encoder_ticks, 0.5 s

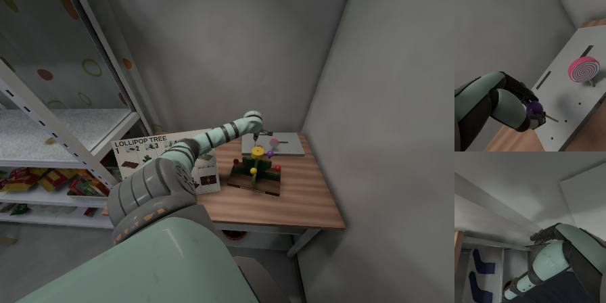R joints -56 35 -8 133 63 -24 78, 167 -224 56, 44 86 -28, 55 -50 -67, 81, tips 13 -10 103, 18 89 104, 3 90 105. L joints 24 57 -12 85 47 -82 79, 531 523 125, 8 7 -99, -75 -65 -11, 20, tips 12 -21 104, 18 -52 106, 3 -53 105. Torso joints 306. Base. Head 56 42. Camera 71 70 639, 37 61 -70, 83 -56 -5
1407,2441,1955,3563,2765,1778,2936,81,13,-10,103,18,89,104,3,90,105,2318,2691,1909,3014,2587,1118,2943,20,12,-21,104,18,-52,106,3,-53,105,306,0,0,2048,2684,2527

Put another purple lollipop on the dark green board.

1407,2441,1956,3563,2765,1777,2936,81,13,-10,103,18,89,104,3,90,105,2204,2771,2013,3334,2753,831,3140,5,14,-36,101,17,-41,102,4,-50,104,306,0,0,2048,2684,2527
